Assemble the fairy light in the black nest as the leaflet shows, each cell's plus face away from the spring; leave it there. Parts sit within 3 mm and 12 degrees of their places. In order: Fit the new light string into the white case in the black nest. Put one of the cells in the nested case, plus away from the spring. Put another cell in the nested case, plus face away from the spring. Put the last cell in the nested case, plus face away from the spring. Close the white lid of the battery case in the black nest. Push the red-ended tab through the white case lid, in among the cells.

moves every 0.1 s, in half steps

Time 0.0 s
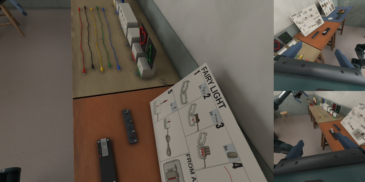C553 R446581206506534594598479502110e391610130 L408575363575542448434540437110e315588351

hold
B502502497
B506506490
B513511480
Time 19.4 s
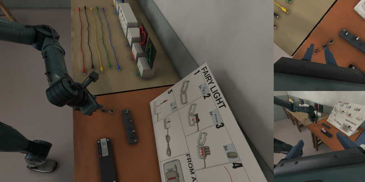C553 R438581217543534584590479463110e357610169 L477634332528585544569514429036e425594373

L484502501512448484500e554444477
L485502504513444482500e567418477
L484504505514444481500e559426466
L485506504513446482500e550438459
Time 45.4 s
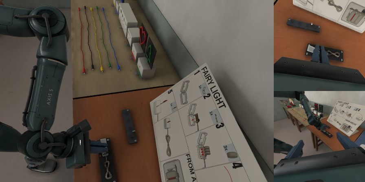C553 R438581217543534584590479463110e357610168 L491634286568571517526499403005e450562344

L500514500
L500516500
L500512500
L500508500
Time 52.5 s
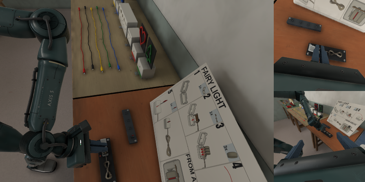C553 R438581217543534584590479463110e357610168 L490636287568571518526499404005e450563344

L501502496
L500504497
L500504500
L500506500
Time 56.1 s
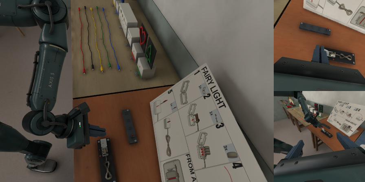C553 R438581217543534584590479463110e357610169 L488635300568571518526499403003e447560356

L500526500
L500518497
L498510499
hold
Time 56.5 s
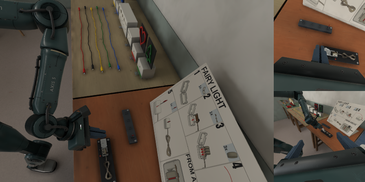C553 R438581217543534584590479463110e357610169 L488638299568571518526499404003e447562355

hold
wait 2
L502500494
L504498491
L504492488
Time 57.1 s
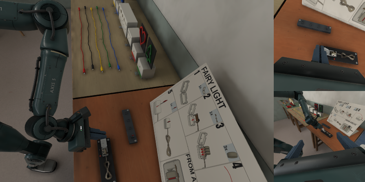C553 R438581217543534584590479463110e357610169 L488638298568571518526499404003e448562354

L503484490
L503482485
L505482484
L506484482
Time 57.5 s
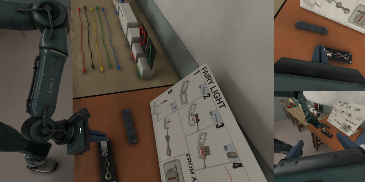C553 R438581217543534584590479463110e357610169 L489634295568571518526499403003e448561352

L507488478
L507494473
L508500471
L508506471
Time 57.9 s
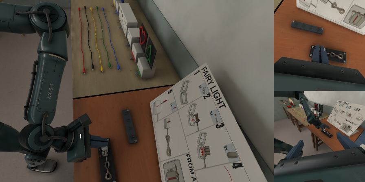C553 R438581217543534584590479463110e357610169 L490633289568571518526499404003e449561347

L507512470
L506514475
L504516481
L502516487
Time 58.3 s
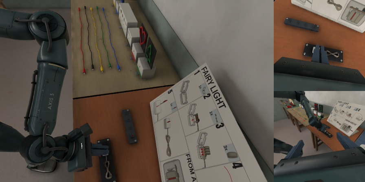C553 R438581217543534584590479463110e357610169 L492636284568571518526499404003e450564342

L501514496
L498514499
L496520499
L494524498
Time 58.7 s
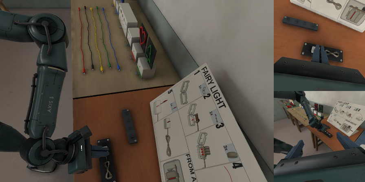C553 R438581217543534584590479463110e357610169 L491638284569570518526499404003e450565340

L494528501
L494526501
L495528504
L495528506
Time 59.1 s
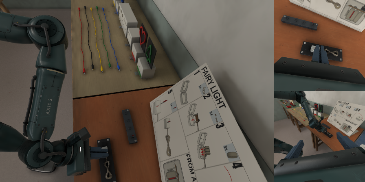C553 R438581217543534584590479463110e357610169 L491638283570569518526498403003e450566340

hold
hold
L497522508
L499516509
L503506510e502490504
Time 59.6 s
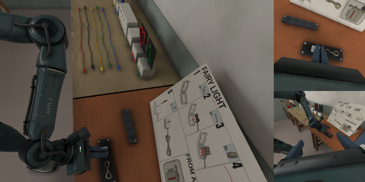C553 R438581217543534584590479463110e357610169 L491638283569570518526499403003e450566340

L507494510
L517478517500500503500
L532466528501500498509
L553474546502500497500
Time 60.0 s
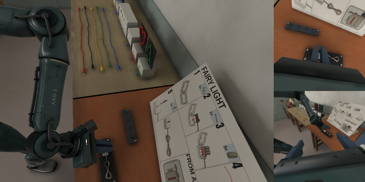C553 R438581217543534584590479463110e358610168 L496633288569570518526499403011e450562343

L566490558502500494500
L558498553
L543498536502500497500
L528498523
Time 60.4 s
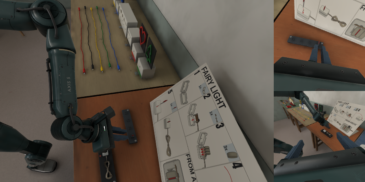C553 R438581217543534584590479463110e358610168 L508632298571567520526500403012e449560350

L517500515501500498500
L509500509
hold
hold
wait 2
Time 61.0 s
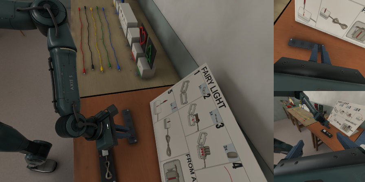C553 R438581217543534584590479463110e357610168 L509632300572567520526500404012e449560351

L513510499
L524520501499498502500
L528524503
L523522502499500502500
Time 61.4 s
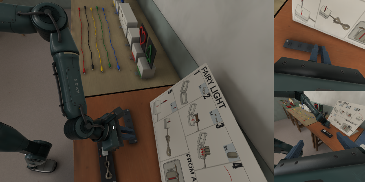C553 R438581217543534584590479463110e357610168 L514636300571568520527500404012e449562349

L515516503
L510512503
L504508501
hold
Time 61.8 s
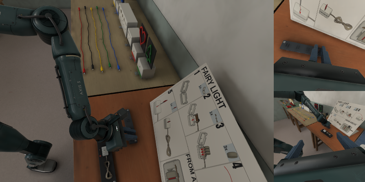C553 R438581217543534584590479463110e357610168 L516638300571568520527500404012e449564348

L500500500
L500500500500500500488
hold
hold
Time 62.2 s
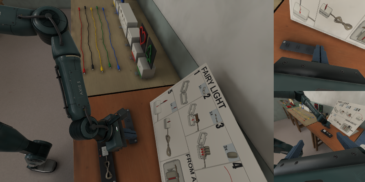C553 R438581217543534584590479463110e357610168 L516638300571568520527500404001e449564348

hold
hold
hold
L498476499502502501500
L491456496500504503500
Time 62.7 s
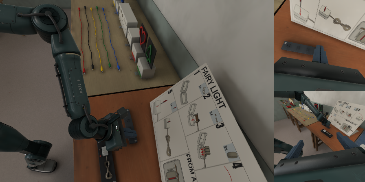C553 R438581217543534584590479463110e357610168 L516635300570568519526501403000e449563349

L469460482499514509500e499462522
L447476471498524516500
L437490464499530519500
L437498464499530519500
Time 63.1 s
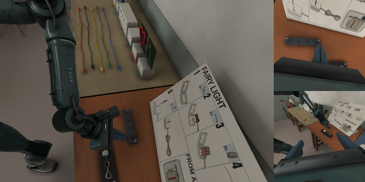C553 R438581217543534584590479463110e357610168 L504630293565576506508501400000e448556354

L437506464499530519500
L440508466499530519500
L453510473499522514500
L467510481499516509500
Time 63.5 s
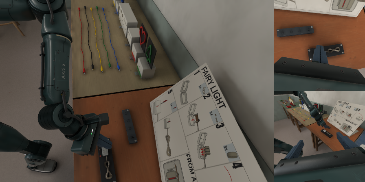C553 R438581217543534584590479463110e357610168 L493632287556583494489500401000e448554356

L478510486500510507500
L488506493499506504500
L492502497
hold
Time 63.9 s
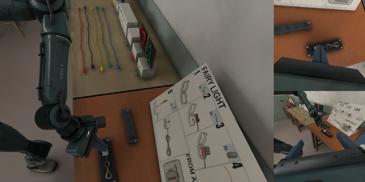C553 R438581217543534584590479463110e357610168 L490633285553584491485499401000e447554357

L500500500
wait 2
L500502500
L500506500
L500508500
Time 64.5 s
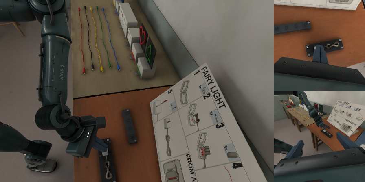C553 R438581217543534584590479463110e357610168 L490634285553584491485499401000e448555356

L500506500
L503504500
L507502500
L508502499
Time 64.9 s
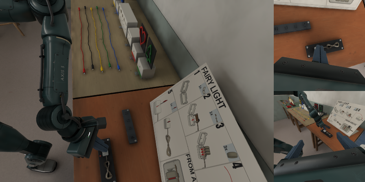C553 R438581217543534584590479463110e357610168 L491634285553584491485499401000e448555356

L510502497
L507502498
L506500499500496500500
L504500501498478496500
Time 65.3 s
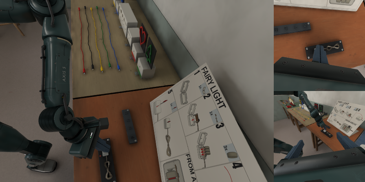C553 R438581217543534584590479463110e357610168 L492634285554584493488499401000e448555355

L502500504499458492500
L499500504500446483500e511514451
L498500503502448477500
L494500501504466471500
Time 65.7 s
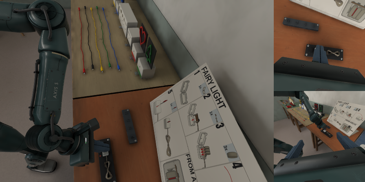C553 R438581217543534584590479463110e358610168 L492634286563576514524499403000e450559346

L493502500507488470500
L494500498504498481500
L498500499
hold
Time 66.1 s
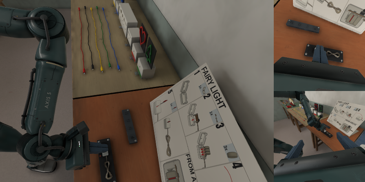C553 R438581217543534584590479463110e358610168 L491634286571568518526499404000e450561342

L500500500500502500500
L500500500
hold
hold
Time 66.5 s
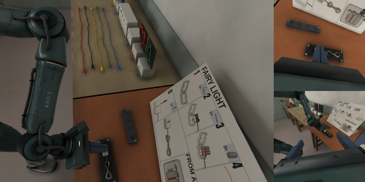C553 R438581217543534584590479463110e358610168 L491634286571568518525499403000e450561342

hold
L499504502
L497508500
L497512500
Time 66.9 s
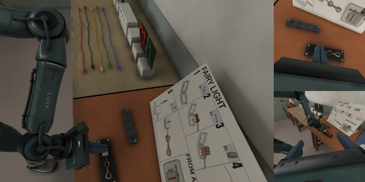C553 R438581217543534584590479463110e358610168 L490636286571568518525499403000e450562342

L500512500
L500510500
L500508500
hold
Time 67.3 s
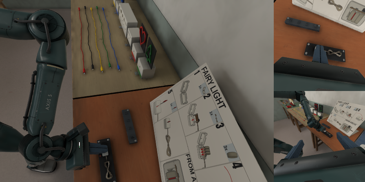C553 R438581217543534584590479463110e358610168 L490637286571568518525498403000e450563341

hold
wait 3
L500504500500500500514
hold
hold
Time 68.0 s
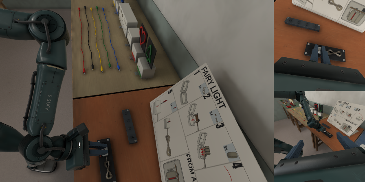C553 R438581217543534584590479463110e358610168 L490637286571568518525498403014e450563341

hold
L497490500
L494468501
L482442497500500500540
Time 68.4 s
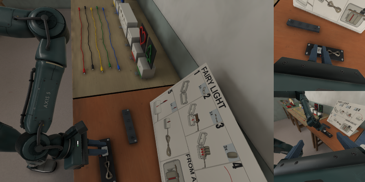C553 R438581217543534584590479463110e358610168 L489633286571568518525498403014e450562342

L461422489500498500540
L446416485500498500540
L442418485500500500536
Re499500502 L447432488e501462488
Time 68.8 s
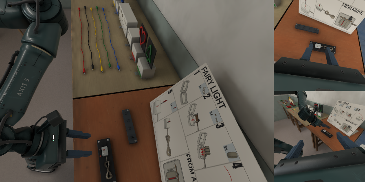C553 R438581217543534584590479463110e358610168 L478615283571568517525498403046e451553343

L460452490
L478472493
L492488497
hold
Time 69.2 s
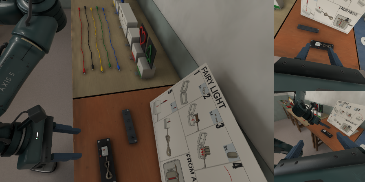C553 R438581217543534584590479463110e357610168 L474610282571568518526498403060e451549341

hold
hold
hold
hold
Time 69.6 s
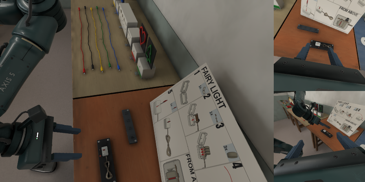C553 R438581217543534584590479463110e357610168 L474610282571568518526498403060e451549341

hold
hold
hold
hold
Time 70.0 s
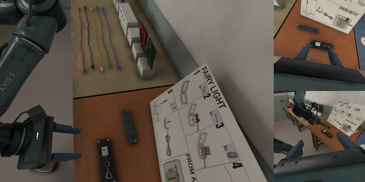C553 R438581217543534584590479463110e357610168 L474610282571568518526498403060e451549341

done
